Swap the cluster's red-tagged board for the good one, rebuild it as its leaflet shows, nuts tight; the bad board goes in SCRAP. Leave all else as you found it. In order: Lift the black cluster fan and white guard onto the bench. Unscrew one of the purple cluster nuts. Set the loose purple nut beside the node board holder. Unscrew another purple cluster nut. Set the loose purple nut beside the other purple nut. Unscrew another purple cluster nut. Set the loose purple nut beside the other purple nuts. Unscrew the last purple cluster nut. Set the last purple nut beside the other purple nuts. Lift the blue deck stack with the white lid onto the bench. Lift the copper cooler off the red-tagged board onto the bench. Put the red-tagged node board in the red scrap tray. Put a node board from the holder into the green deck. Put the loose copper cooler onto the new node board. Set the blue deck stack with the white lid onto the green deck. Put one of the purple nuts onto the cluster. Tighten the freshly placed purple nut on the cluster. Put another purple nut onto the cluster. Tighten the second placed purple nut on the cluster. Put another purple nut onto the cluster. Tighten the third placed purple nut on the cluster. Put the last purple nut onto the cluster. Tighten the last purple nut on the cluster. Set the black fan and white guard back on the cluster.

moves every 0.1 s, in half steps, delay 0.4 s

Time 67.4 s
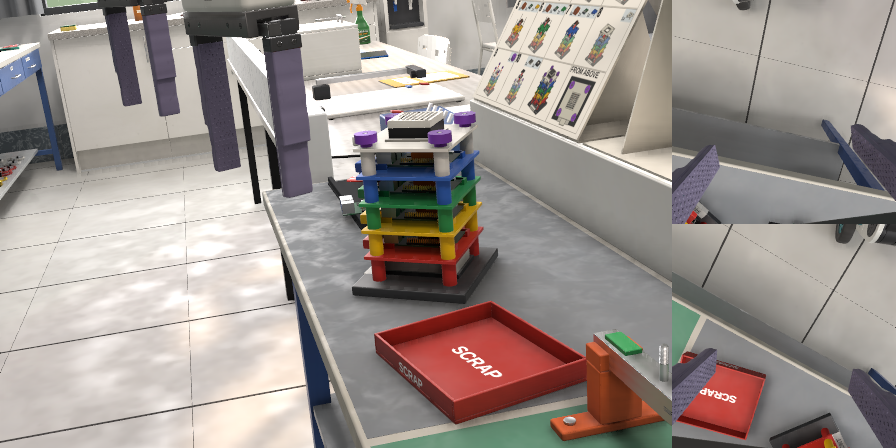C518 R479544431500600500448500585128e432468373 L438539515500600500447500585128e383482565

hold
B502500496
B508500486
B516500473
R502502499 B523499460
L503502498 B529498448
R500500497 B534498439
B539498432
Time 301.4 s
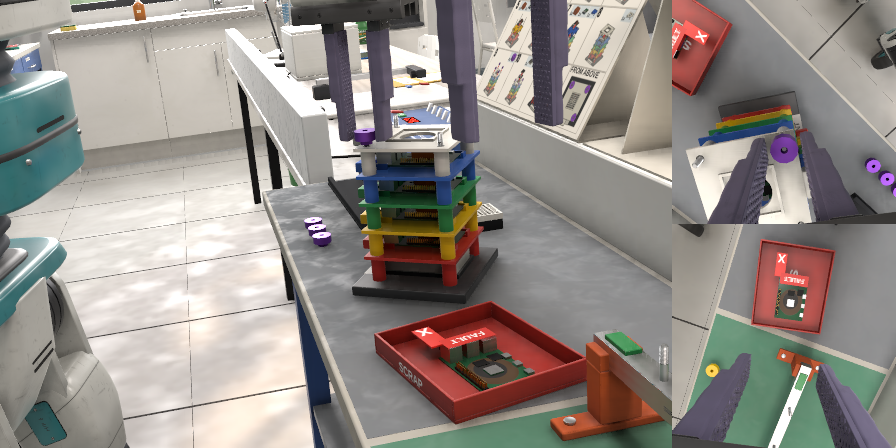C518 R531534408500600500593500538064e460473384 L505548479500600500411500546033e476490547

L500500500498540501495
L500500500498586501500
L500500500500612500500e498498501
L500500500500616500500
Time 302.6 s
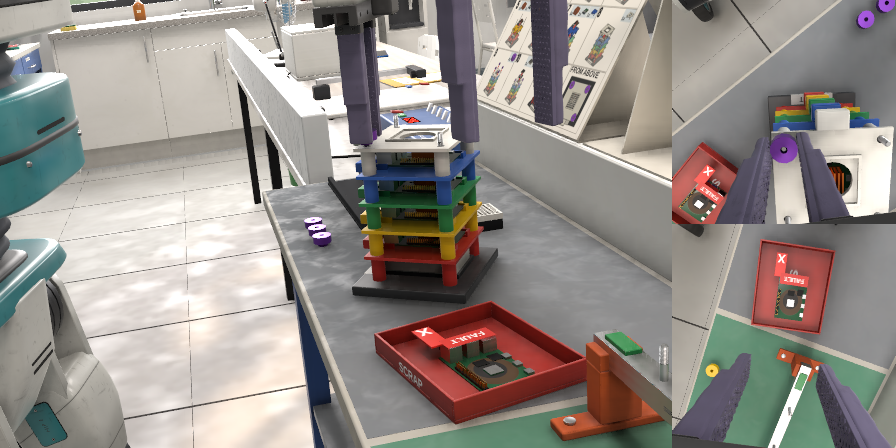C518 R531534408500600500593500538064e460474384 L505548478500600500543500591025e476490547

L500500500500616500500e500500500
L501500502500616500500
L501500502500618500500
L501500502500618500500e500496500
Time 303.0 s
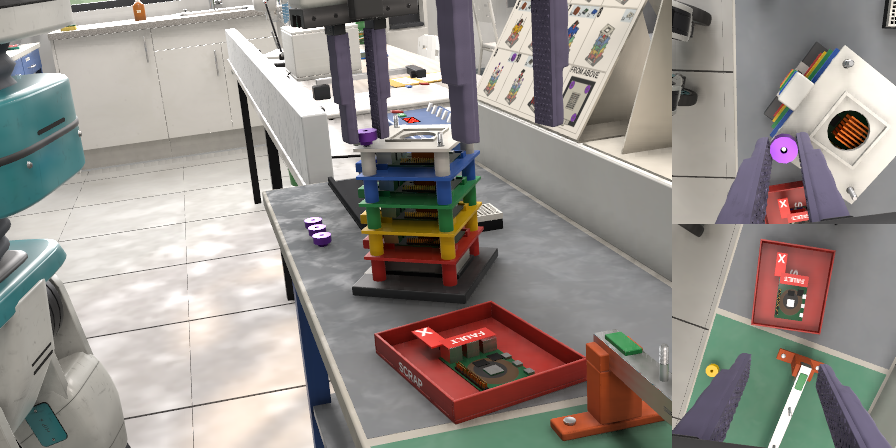C518 R531534408500600500593500538064e460474384 L505548478500600500597500524025e476490547

L501500502500616500500
L501500502500616500500
L501500502500618500500
L501502502500618500500e500496500
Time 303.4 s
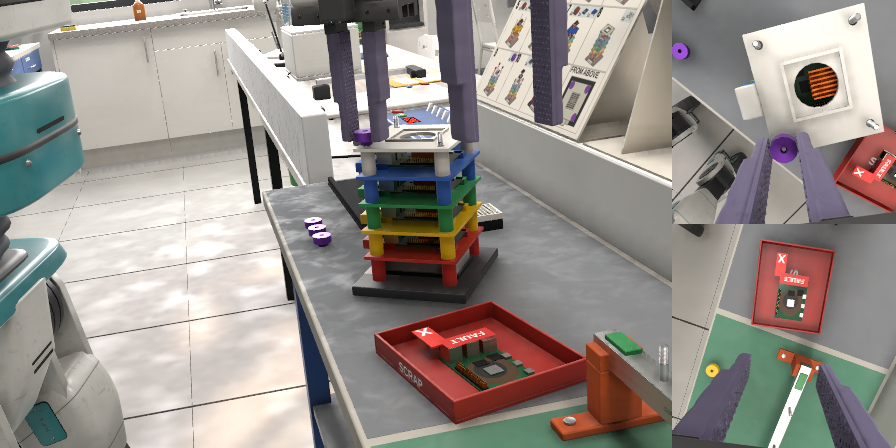C518 R531534408500600500593500538064e460473384 L505548478500600500580500441025e476490547

L501502502500616500500
L500502500500616500500
L500502500500618500500
L500502500500614500500e500498500
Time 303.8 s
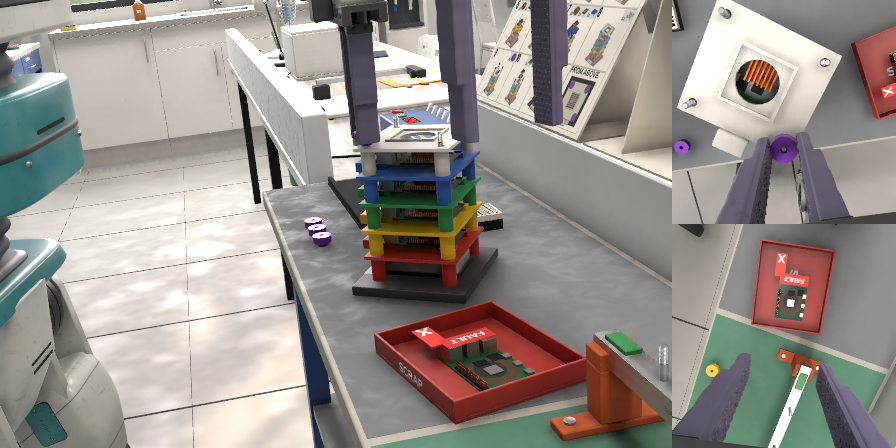C518 R531534408500600500593500538064e460474384 L505548479500600500505500400025e476490548

L500502500500578500500
L500502500500532500500
hold
hold
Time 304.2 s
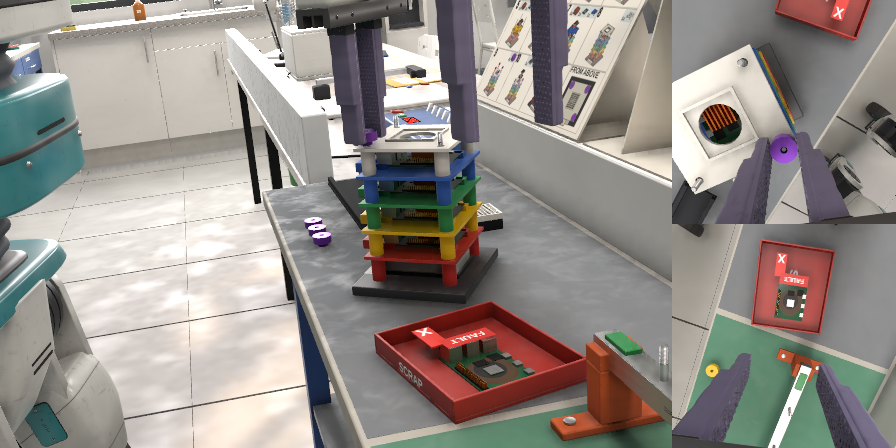C518 R531534408500600500593500538064e460474384 L505548479500600500426500432025e476490548

L500500500500500500514
L500500500500500500508
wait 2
L500500500500496500500
L500500500500460500500
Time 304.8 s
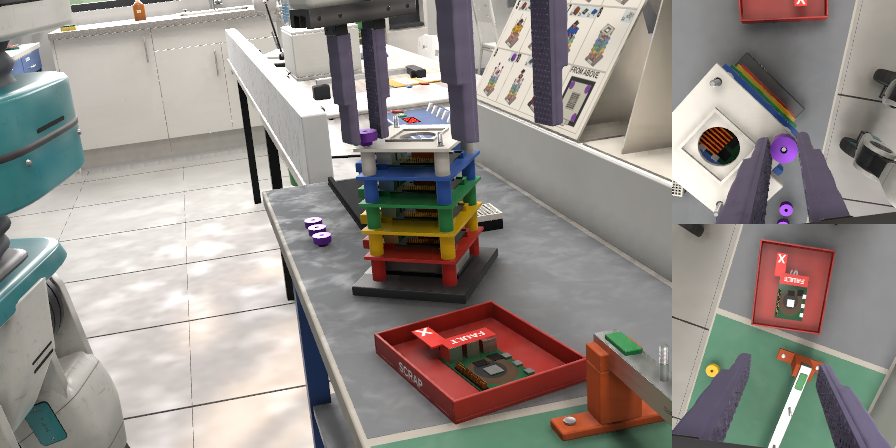C518 R531534408500600500593500538064e460473384 L505548479500600500412500452025e476490548

L500500500500414500500
L500500500500388500500e500496497
L500500500500382500500
L502500499500382500500
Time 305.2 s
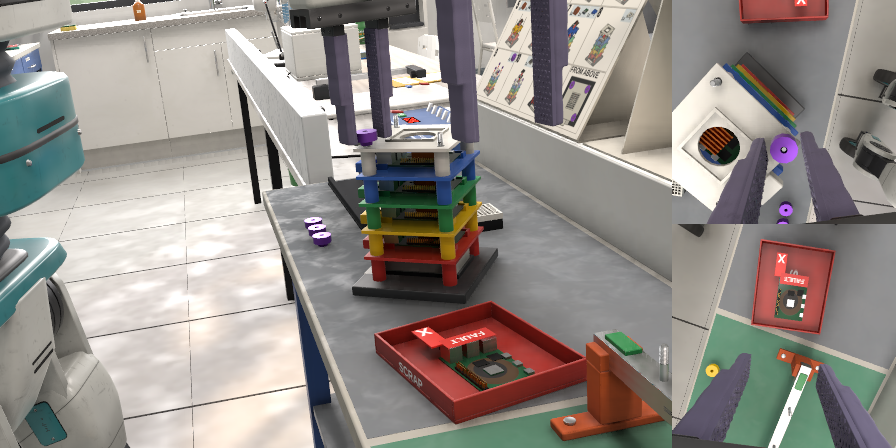C518 R531534408500600500593500538064e460473384 L505548479500600500413500452033e476490548

L500500500500384500500
L500500500500384500500e500496500
L500500500500384500500
L500500500500382500500
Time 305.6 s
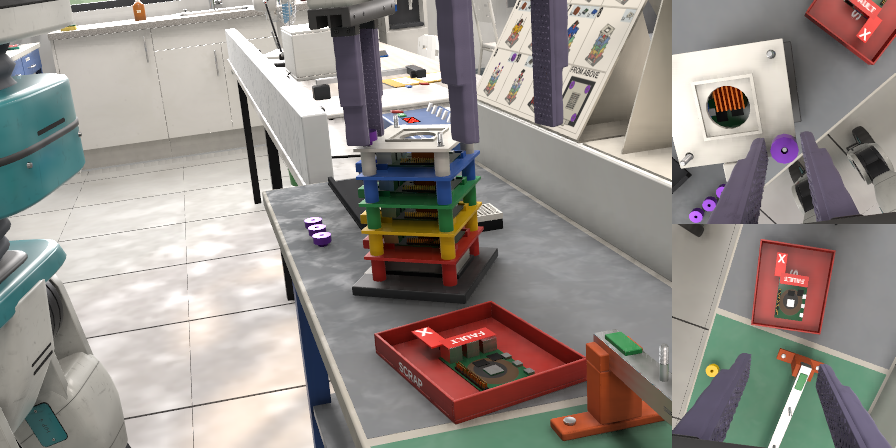C518 R531534408500600500593500538064e460474384 L505548479500600500469500405033e476490548

L500500500500382500500e500496497
L500500500500384500500
L500498500500384500500
L500498500500382500500
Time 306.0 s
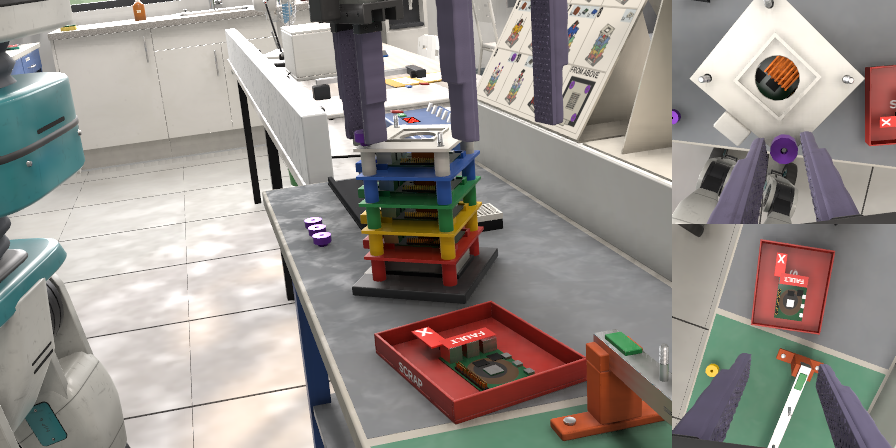C518 R531534408500600500593500538064e460473384 L505548479500600500554500416033e476489548

L500500500501382502500
L500500500501384502500e498496501
L500500500500384500500
L500500500500384500500
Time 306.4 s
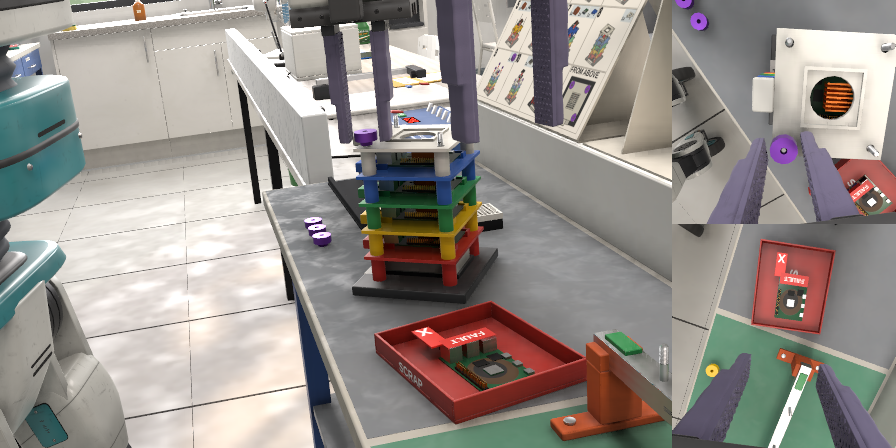C518 R531534408500600500593500538064e460474384 L505548479500600500599500488033e476490548

L499500498500382500500
L500500500500382500500e500500503
L500500500500384500500
L500500500500384500500
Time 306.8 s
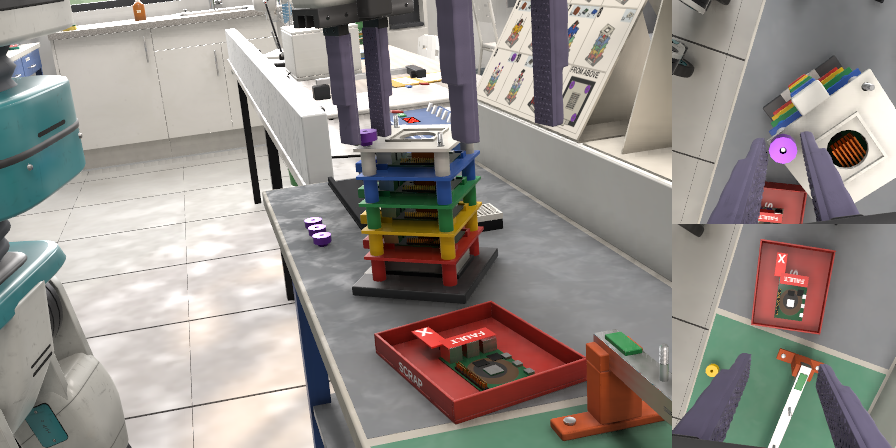C518 R531534408500600500593500538064e460474384 L505548479500600500572500569033e476489547

Re501502502 L499502498500382500500e500498503
L500500500499382498500
L500498500499386498500
L500500500500424500500
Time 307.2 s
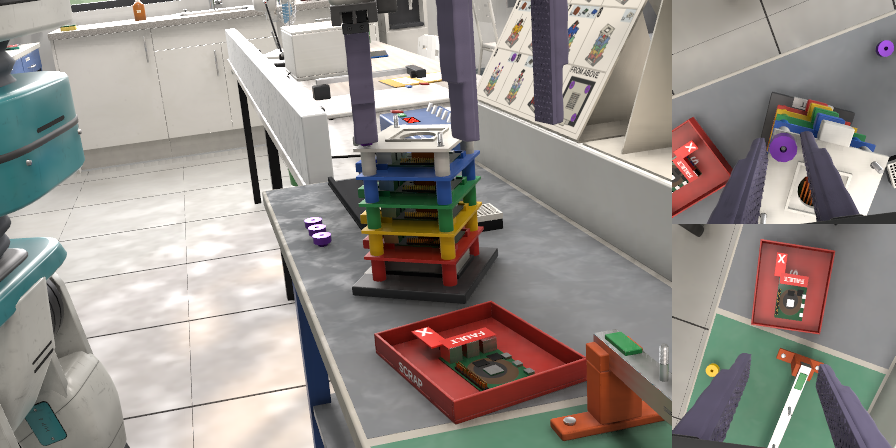C518 R531534408500600500593500538064e460473384 L505548479500600500492500600033e476490547

L500500500498470501500
hold
L500500500500500500500
L500500500
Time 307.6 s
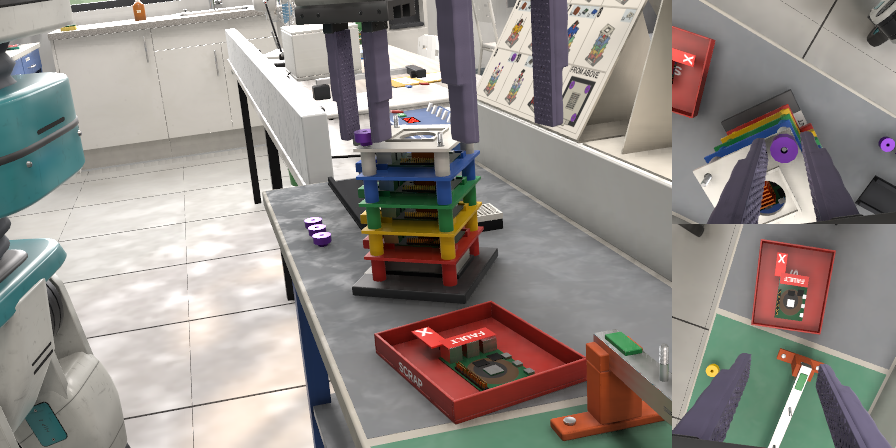C518 R531534408500600500593500538064e460473384 L505548479501600500418500558033e476490548

L500500500500500500487
hold
hold
hold
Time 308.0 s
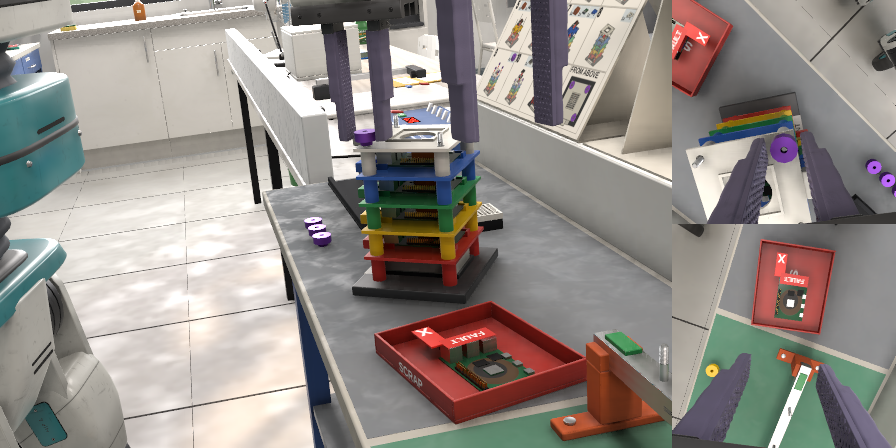C518 R531534408500600500593500538064e460473384 L505548479500600500411500546033e476490548

hold
hold
L500500500500504500500
L500500500500540500500
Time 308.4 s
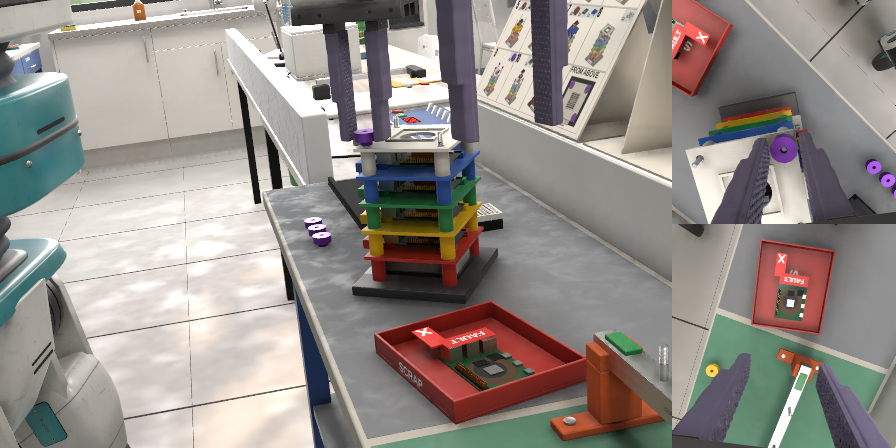C518 R531534408500600500593500538064e460473384 L505548479500600500411500546025e476490548

L500500500500586500500e500494497
L500500500500610500500
L500500500500616500500
L500500500502618499500
Re500502500 L500500500502618499500e500494500
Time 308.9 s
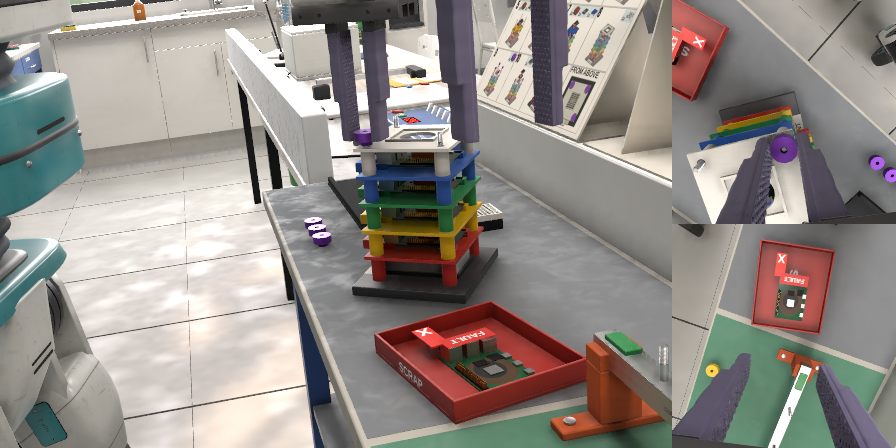C518 R531534408500600500593500538064e460473384 L505548479500600500418500557025e476491548

L500500500500618500500
L500500500500616500500
L500500500500616500500
L500500500500618500500e500496497
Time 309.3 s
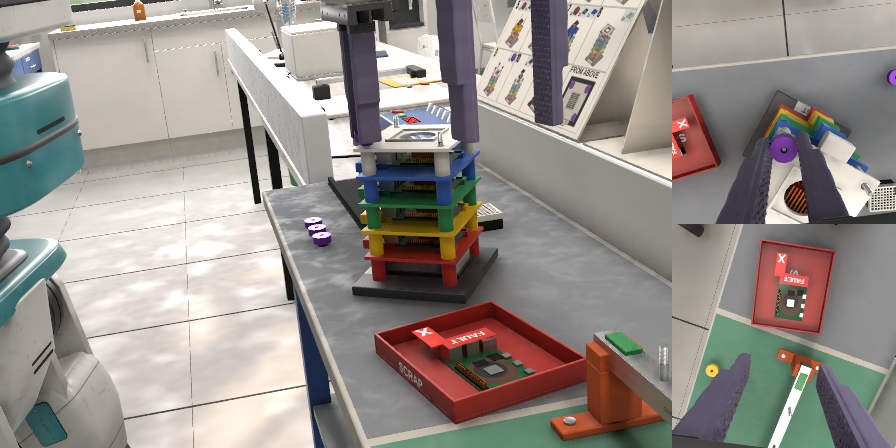C518 R531534408500600500593500538064e460473384 L505548479500600500489500599025e476490547

L500500500500618500500
L500500500500616500500
L500500500500616500500e500498500
L500500500500618500500
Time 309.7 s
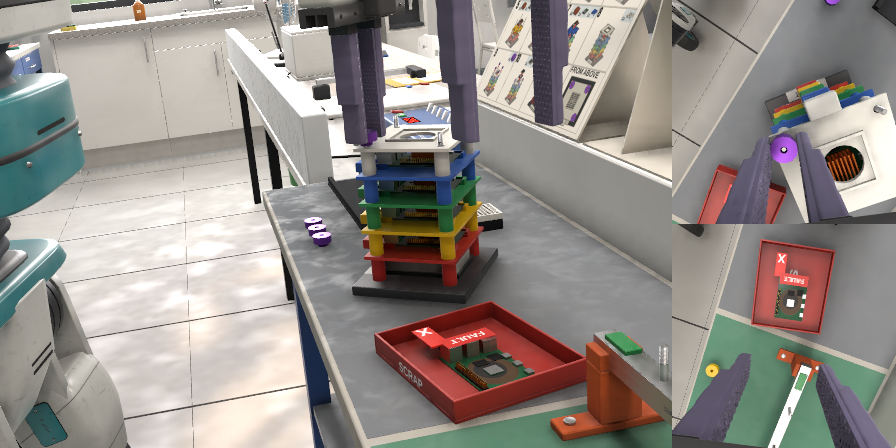C518 R531534408500600500593500538064e460474384 L505548478500600500569500572025e476490547

L500500500500618500500
L500498500500618500500
L500498500500618500500e498494504
L500498500499616498500
